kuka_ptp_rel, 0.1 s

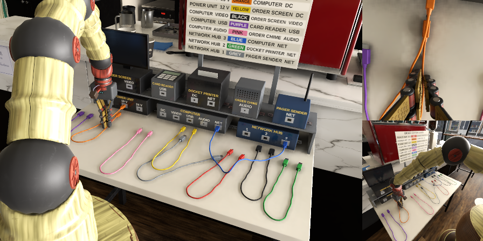R joints -50 44 23 67 0 46 16, 489 543 18, 0 0 -100, 55 -84 0, 3. Torso joints 171. Base. Camera -83 -434 682, 62 60 -51, 71 -70 3

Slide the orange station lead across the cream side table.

PTP_REL {A1 0.91, A2 -0.76, A3 0.03, A4 0.53, A5 -0.05, A6 0.23, A7 -0.51}
GRIP(0.0)
